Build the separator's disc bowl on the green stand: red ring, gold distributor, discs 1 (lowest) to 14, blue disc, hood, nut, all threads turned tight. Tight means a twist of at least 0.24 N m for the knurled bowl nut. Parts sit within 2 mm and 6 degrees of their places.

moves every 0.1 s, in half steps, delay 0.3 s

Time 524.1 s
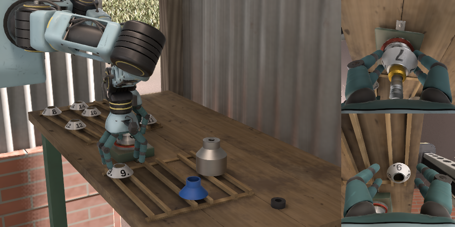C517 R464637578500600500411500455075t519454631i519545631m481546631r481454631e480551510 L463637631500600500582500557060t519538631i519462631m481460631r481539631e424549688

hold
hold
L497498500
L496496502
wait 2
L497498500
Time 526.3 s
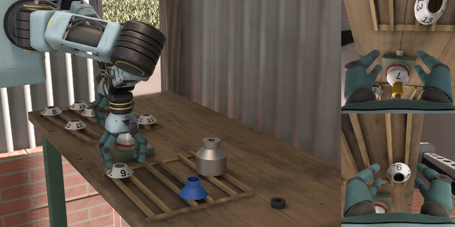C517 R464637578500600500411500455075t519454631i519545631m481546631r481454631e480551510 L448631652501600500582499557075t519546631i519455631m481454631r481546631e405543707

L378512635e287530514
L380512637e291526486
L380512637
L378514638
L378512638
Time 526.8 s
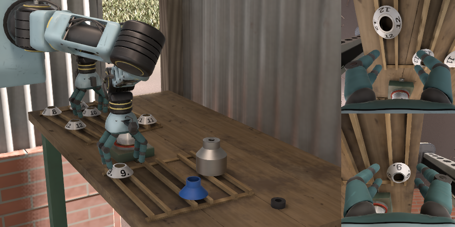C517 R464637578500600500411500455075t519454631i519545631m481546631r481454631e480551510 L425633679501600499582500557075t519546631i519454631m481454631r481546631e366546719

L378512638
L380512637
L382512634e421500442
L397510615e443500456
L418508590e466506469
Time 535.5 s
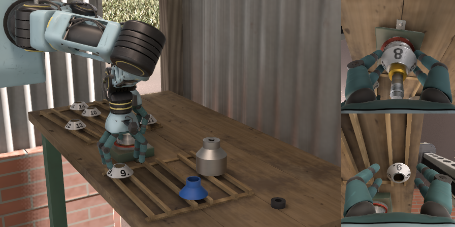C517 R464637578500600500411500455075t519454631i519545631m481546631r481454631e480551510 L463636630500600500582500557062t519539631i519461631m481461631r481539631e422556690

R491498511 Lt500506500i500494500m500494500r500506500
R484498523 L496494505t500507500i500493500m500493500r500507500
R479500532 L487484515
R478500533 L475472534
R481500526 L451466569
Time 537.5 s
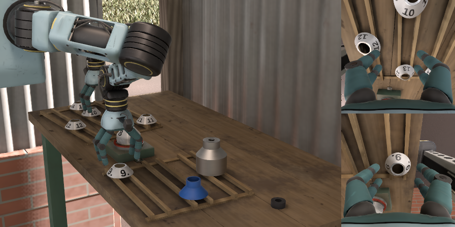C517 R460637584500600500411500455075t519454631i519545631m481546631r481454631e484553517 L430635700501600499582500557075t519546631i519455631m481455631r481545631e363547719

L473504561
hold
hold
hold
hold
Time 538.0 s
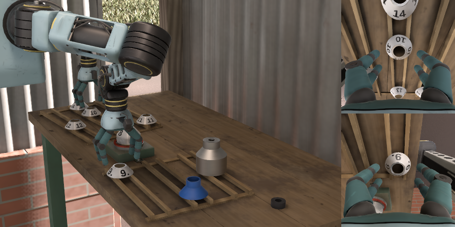C517 R460637584500600500411500455075t519454631i519545631m481546631r481454631e484553517 L420637723500600499582500557075t519546631i519455631m481455631r481545631e352548717

hold
hold
hold
R501500496 L501498496
hold
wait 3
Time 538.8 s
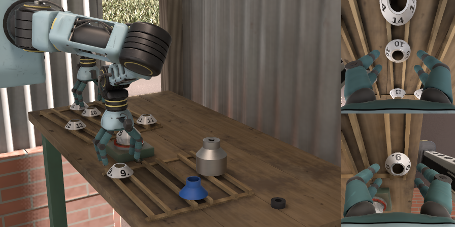C517 R460637584500600500411500455075t519454631i519545631m481546631r481454631e484553517 L420637725500600500582500557075t519546631i519455631m481455631r481545631e352548717

R498520499
R500540497
R498560496
R498566496e505524522
R497558497
R498544499
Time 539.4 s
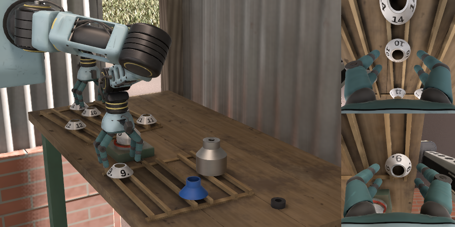C517 R461640583500600500411500455075t519454631i519545631m481546631r481454631e484554517 L420637725500600500582500557075t519546631i519455631m481455631r481545631e352548717

R498526499
hold
hold
hold
hold
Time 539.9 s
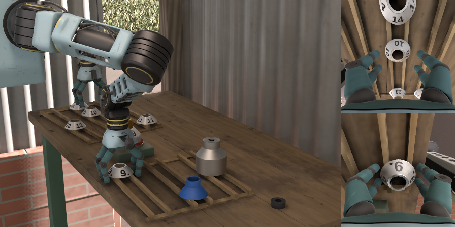C517 R461650583500600500411500455075t519454631i519545631m481546631r481454631e484558521 L420637725500600500582500557075t519546631i519455631m481455631r481545631e352547717

Rt500504500i500495500m500495500r500505500
R498498499
Rt500504500i500495500m500495500r500505500
Rt500500499i500499500m500499500r500501500
R498498499t500504500i500494500m500494500r500506500
R498494499t500503500i500498500m500497500r500502500
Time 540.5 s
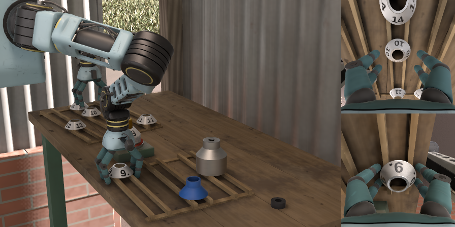C517 R461651583500600500411500455068t519458631i519542631m481542631r481458631e484558521 L420637725500600500582500557075t519546631i519455631m481455631r481545631e352547717

R499476502t500504500i500494500m500494500r500506500
R500452510t500501500i500501500m500501500r500500499
R502420538i500501500m500501500r500499500
R504396568r500499500
R505382592e528454573 L498500499
R503378606
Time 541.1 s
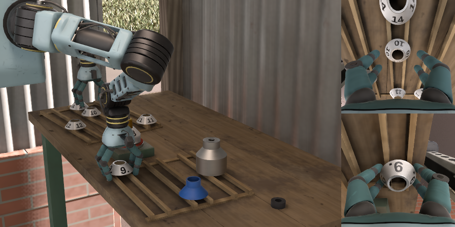C517 R461648584500600500411500455060t519462631i519538631m481537631r481462631e484557521 L420637725500600500582500557075t519546631i519455631m481455631r481545631e352547717

R504376615
R503380619
R504402628
R504430633
R503464622
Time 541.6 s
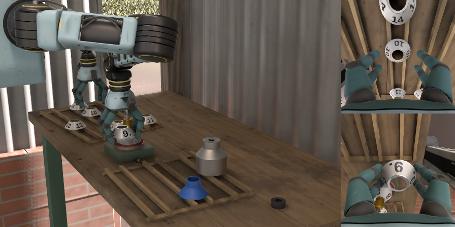C517 R462625601500600500411500455061t519461631i519539631m481539631r481461631e489549533 L420637725500600500582500557075t519546631i519455631m481455631r481545631e352547717

R501486599
R500498562
hold
hold
hold
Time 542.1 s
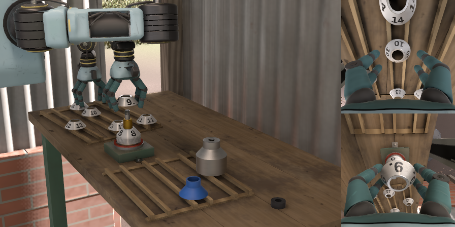C517 R463612626500600499411499455061t519461631i519539631m481539631r481461631e489544556 L420637725500600500582500557075t519546631i519455631m481455631r481545631e352547717

hold
hold
R500524497 L500518497
R500552497 L498540496
R500580497e497530510 L498558496
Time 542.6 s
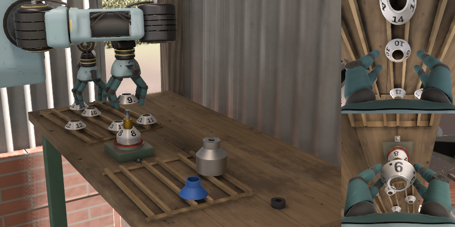C517 R463612630500600500411500455061t519461631i519539631m481539631r481461631e489545559 L420637724500600500582500557075t519546631i519455631m481455631r481545631e352547717

R500592497 L498566496
R498588496 L497558497
R498574496 L497544497
R498556496 L500524497
R498542496
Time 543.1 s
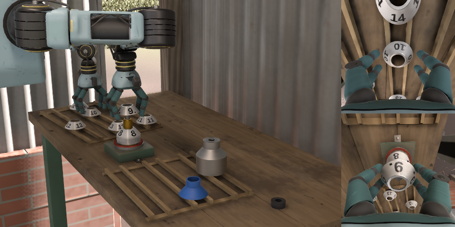C517 R463623630500600500411500455061t519461631i519539631m481539631r481461631e488549561 L420645725500600500582500557075t519546631i519455631m481455631r481545631e355549718

hold
R500512497
hold
hold
hold
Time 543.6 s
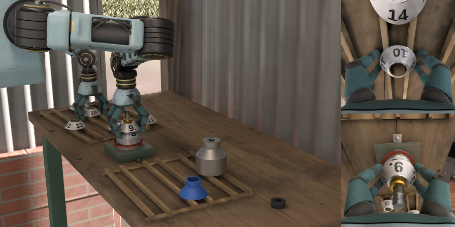C517 R463635630500600500411500455061t519461631i519539631m481539631r481461631e487555562 L420651725500600500582500557075t519546631i519455631m481455631r481545631e358551718

Rt500494500i500506500m500506500r500494500 L497496497t500495500i500504500m500505500r500495500
R499496494t500492500i500507500m500507500r500493500 L496496499
R507484479t500494500 Lt500495500i500504500r500495500
R519472458 Lt500496500i500504500m500504500r500496500
R538464422 Lt500497500i500505500m500505500r500494500
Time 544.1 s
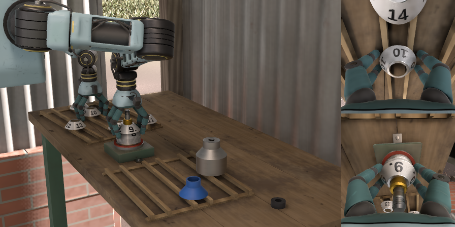C517 R463635630500600500411500455064t519460631i519540631m481540631r481460631e487555562 L420651724500600500582500557074t519545631i519455631m481455631r481545631e358551718

R556466388m500501500 L498494496i500503500m500502500r500498500
R571478364 L502474491t500496500i500505500m500505500r500494500
R578490352 L508450478t500500499i500500499m500499500r500501500
R581500349e475480348 L525436445t500501500m500499500e500480503
R582504350e463482353 L542430405i500499500e520480504
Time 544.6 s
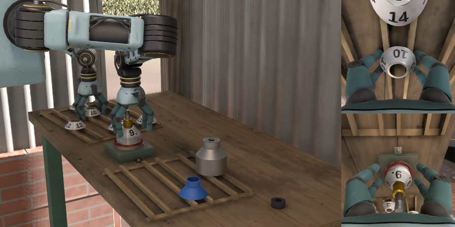C517 R468631621500600500411500455075t519454631i519545631m481545631r481454631e490551551 L419651725500600500582500557061t519539631i519461631m481462631r481538631e358551718

R584508351e451486361 L555432374
R585510350e441492371 L563434355
R586510348e435494384 L566436347
R586510348 L569438344
R585510350 L569438344499500502500
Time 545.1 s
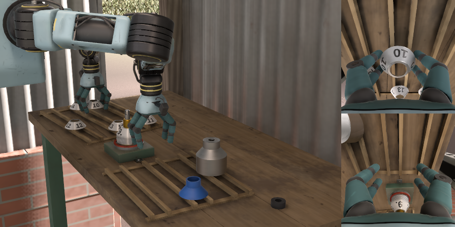C517 R485630591500600501411500455075t519454631i519546631m481546631r481454631e485548519 L425640712500600500582500558062t519539631i519461631m481462631r481539631e358547718

R581510354 L567438343
R569512375 L567438343
R553512404 L567438343
R532508439 L566438344
L567440343e638480427
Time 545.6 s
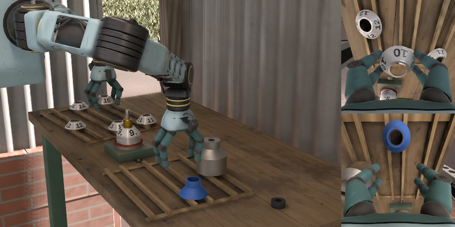C517 R503632562500600501411500455075t519454631i519546631m481546631r481454631e471547498 L440627682500600501582500558062t519539631i519461631m481461631r481539631e378544718

L567448343e634482413
L566460344
L558478364
L545494392
L528502432
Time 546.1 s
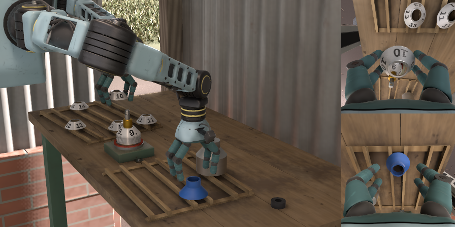C517 R510634549500600500411500455075t519454631i519546631m481546631r481454631e467547494 L454615651499600501582500558062t519539631i519461631m481461631r481539631e406541706

hold
hold
L500500497
hold
hold
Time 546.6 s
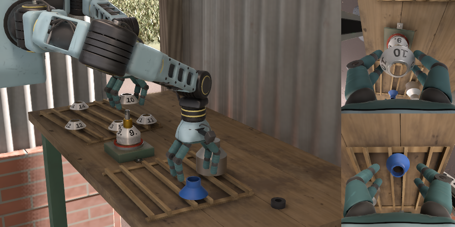C517 R510634549500600500411500455075t519454631i519546631m481546631r481454631e467547494 L463613630499600501582500558062t519539631i519461631m481461631r481539631e421541692

hold
hold
hold
hold
R496498505 L495498506
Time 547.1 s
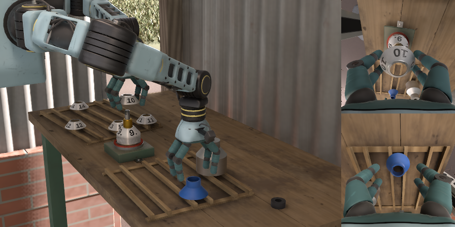C517 R510634549500600500411500455075t519454631i519546631m481546631r481454631e467547494 L464613630500600500582500558062t519539631i519461631m481461631r481539631e421542692

hold
hold
L496500502
hold
hold
hold
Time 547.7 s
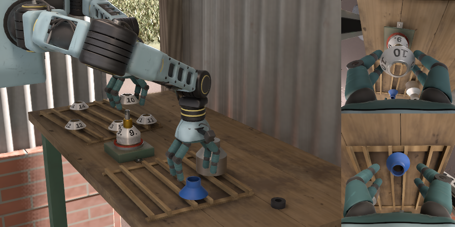C517 R510634549500600500411500455075t519454631i519546631m481546631r481454631e467547494 L463613630500600500582500558062t519539631i519461631m481461631r481539631e421541692

L497522500
L497546500
L497574500
L497588500
L496586502
L496574502
L494556501
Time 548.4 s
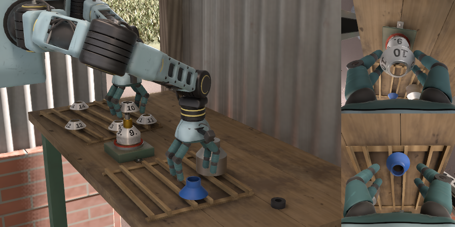C517 R510634549500600500411500455075t519454631i519546631m481546631r481454631e467547494 L463621630499600500582500558062t519539631i519461631m481461631r481539631e422545691

L497542500
L497524500
hold
R497498500
hold
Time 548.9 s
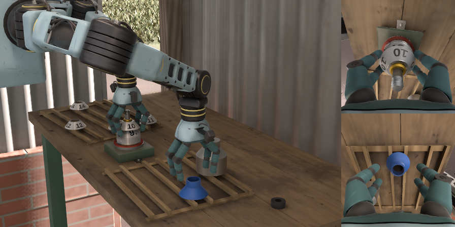C517 R510634549500600500411500455075t519454631i519546631m481546631r481454631e467547494 L463634630499600500582500557062t519539631i519461631m481461631r481539631e423552689

hold
Lt500507500i500493500m500493500r500507500
L495494503
L487484515m500494500r500506500
L474472535
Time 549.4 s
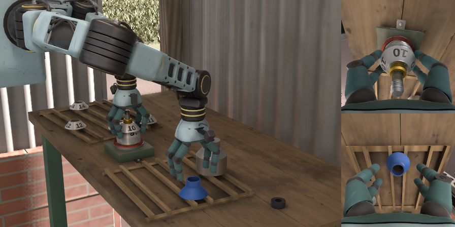C517 R510634549500600500411500455075t519454631i519546631m481546631r481454631e467547494 L463635630500600500582500558062t519539631i519461631m481461631r481539631e423553689

L453466570e453468560
L439468600e427462582
L455482624
L486496633
L521510641
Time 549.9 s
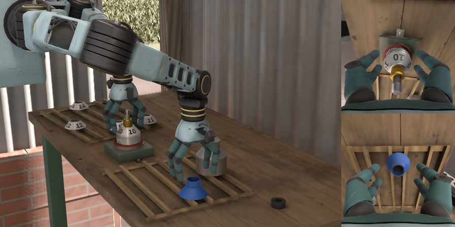C517 R510634549500600500411500455075t519454631i519546631m481546631r481454631e467547494 L459631637500600500582500558075t519546631i519454631m481455631r481545631e419550694

L543520646
L554524651
L559524652
L560524653
L558524649
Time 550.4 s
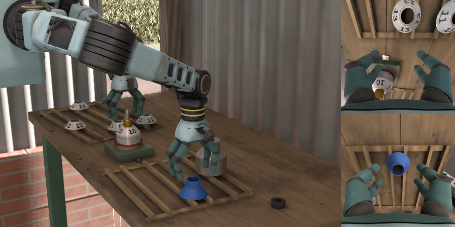C517 R510634549500600500411500455075t519454631i519546631m481546631r481454631e467547494 L459631664499600499582501557075t519546631i519454631m481455631r481545631e404547707

L551522627
R497498500 L538516599
L523510560
L511504530
hold
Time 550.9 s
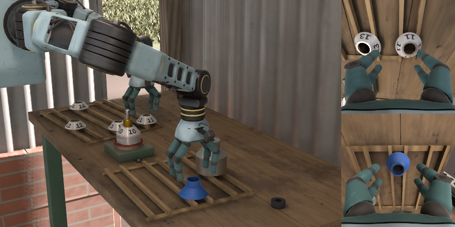C517 R510634549500600500411500455075t519454631i519546631m481546631r481454631e467547494 L471636693499600499582502557075t519546631i519454631m481455631r481546631e402551709

hold
hold
hold
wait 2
L498498499
hold
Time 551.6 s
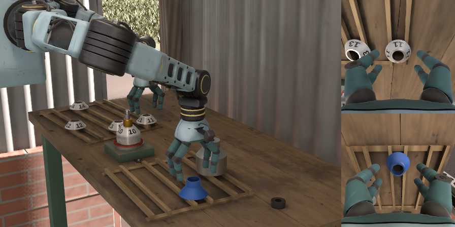C517 R510634549500600500411500455075t519454631i519546631m481546631r481454631e467547494 L473637699500600500582500558075t519546631i519454631m481455631r481546631e403552708

hold
L498520499
L498540499
L498560499
L498566499
L497558500
L496544499
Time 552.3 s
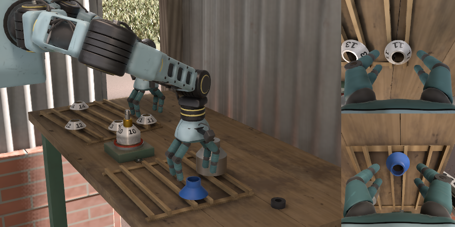C517 R510634549500600500411500455075t519454631i519546631m481546631r481454631e467547494 L474641698499600500582501558075t519546631i519454631m481455631r481546631e404553707

L496526499
hold
hold
hold
hold
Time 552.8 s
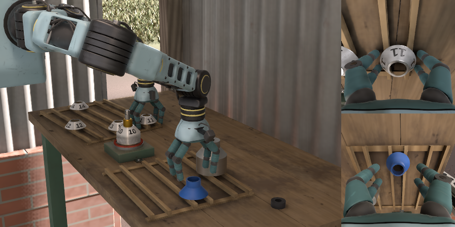C517 R510634549500600500411500455075t519454631i519546631m481546631r481454631e467547494 L474651698499600500582501557075t519546631i519454631m481455631r481546631e406559704

L496498502t500495500i500505500m500504500r500495500
hold
Lt500495500m500504500r500495500
L496498502t500496500i500504500m500504500r500496500
Li500505500m500505500r500495500
L497494500i500503500m500503500r500498500
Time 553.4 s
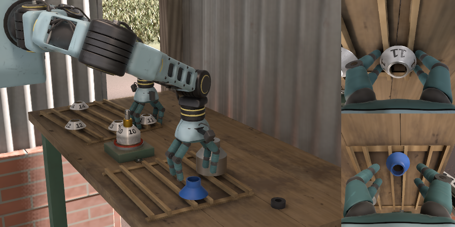C517 R510634549500600500411500455075t519454631i519546631m481546631r481454631e467547494 L473651698500600500582500557068t519542631i519458631m481457631r481542631e406559704

L497474495t500496500i500505500m500505500r500495500e499480504
L494448485t500499500i500500499m500500499r500501500
L491422451t500501500i500499500r500501500
L483408414i500499500m500499500
L479404381500500500500
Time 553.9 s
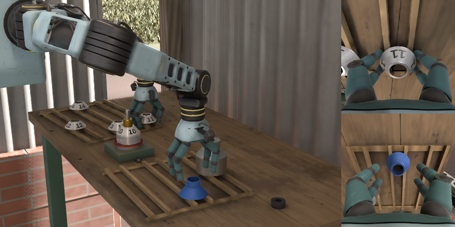C517 R510634549500600500411500455075t519454631i519546631m481546631r481454631e467547494 L473649698500600500582500558059t519538631i519462631m481462631r481537631e406559705

L475406363
L473408353
L474410349
L474410349
L472414348e550458458
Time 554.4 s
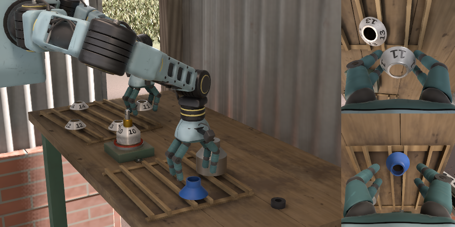C517 R510634549500600500411500455075t519454631i519546631m481546631r481454631e467547494 L471631679501600501582499558062t519539631i519461631m481461631r481539631e405548707

L471428344e555460449
Re503498503 L471446344e562472437
L474470362
L479488390
L485500430
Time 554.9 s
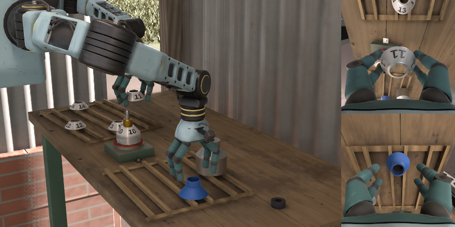C517 R510634549500600500411500455075t519454631i519546631m481546631r481454631e467547494 L466615648501600501582499558062t519539631i519461631m481461631r481539631e412540701

hold
hold
hold
hold
hold
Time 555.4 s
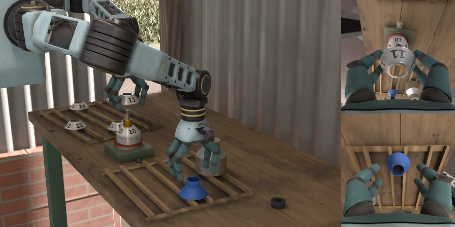C517 R510634549500600500411500455075t519454631i519546631m481546631r481454631e467547494 L463613630500600501582500558062t519539631i519461631m481461631r481539631e421539691

L497520500
L497544503
L497570503
L497584503
L496584502
L497574500
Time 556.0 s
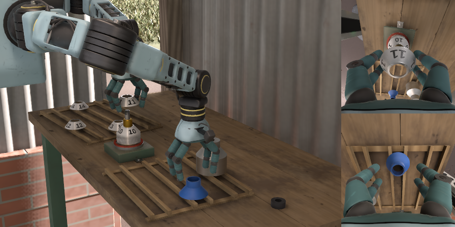C517 R510634549500600500411500455075t519454631i519546631m481546631r481454631e467547494 L463615630500600500582500558062t519539631i519461631m481461631r481539631e422540691

L496556499
L497542500
L496524499
hold
hold
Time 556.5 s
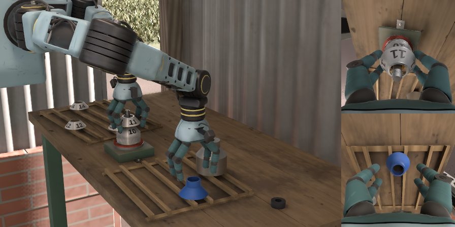C517 R510634549500600500411500455075t519454631i519546631m481546631r481454631e467547494 L463631630500600500582500558062t519539631i519461631m481461631r481539631e423548689

hold
hold
L499498502t500508500i500493500m500493500r500507500
L496494505t500509500
L487484515t500506500r500506500
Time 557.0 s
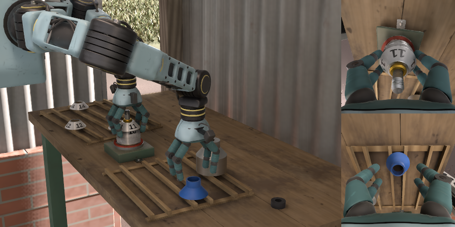C517 R510634549500600500411500455075t519454631i519546631m481546631r481454631e467547494 L463634630500600500582500558062t519539631i519461631m481461631r481539631e423550689

L474472535t500501500
L450466567
L427470598e424464585
L407482616
L395498621
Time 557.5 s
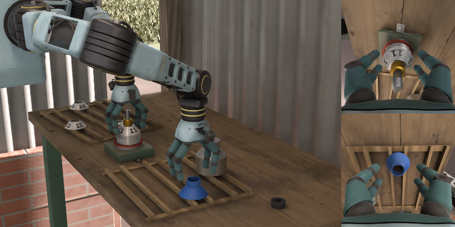C517 R510634549500600500411500455075t519454631i519546631m481546631r481454631e467547494 L461631633500600500582500558076t519547631i519454631m481455631r481545631e422548691

L386512619
L383522616
L380526614
L380528614e322522550
L380528614e311534528
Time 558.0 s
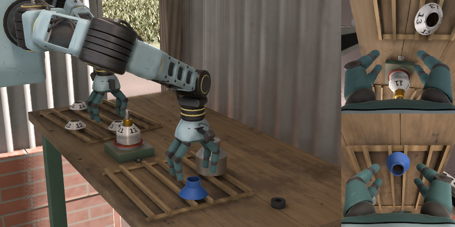C517 R510634549500600500411500455075t519454631i519546631m481546631r481454631e467547494 L443630656501600500582499558076t519546631i519454631m481454631r481545631e402543709

L384528612
L400524596
L421520574
L449512546
hold
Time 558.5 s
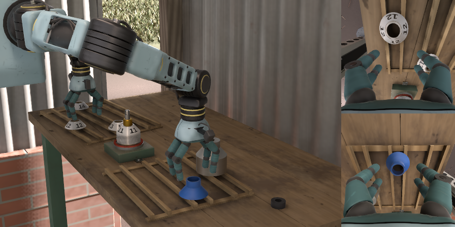C517 R510634550500600500411500455075t519454631i519546631m481546631r481454631e467547494 L420635679501600499582500558076t519546631i519454631m481454631r481545631e366547719

hold
hold
L497500500
hold
hold
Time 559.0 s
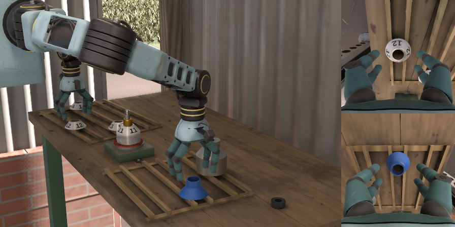C517 R510634549500600500411500455075t519454631i519546631m481546631r481454631e467547494 L412637686500600500582500558076t519546631i519454631m481454631r481545631e350548716

L497520500
L499540502
L499560502
L497568500
L497560500
L497544500e517520501
L498524499
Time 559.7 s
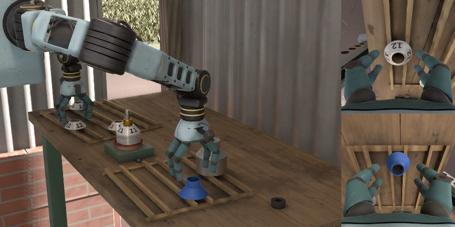C517 R510634549500600500411500455075t519454631i519546631m481546631r481454631e467547494 L412642687500600500582500558076t519546631i519454631m481454631r481545631e353549717

L497512497
hold
hold
hold
L499498502t500496500i500505500m500505500r500495500
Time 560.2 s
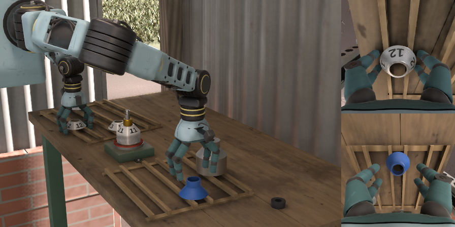C517 R510634549500600500411500455075t519454631i519546631m481546631r481454631e467547494 L411651687500600500582500558076t519546631i519454631m481454631r481545631e357553717

hold
L497498500t500496500i500505500m500505500
L497498500t500496500i500504500m500504500r500496500
Lt500498500i500503500m500503500
L498494499t500495500i500508500m500508500r500492500
L501478496t500498500i500503500m500503500r500498500
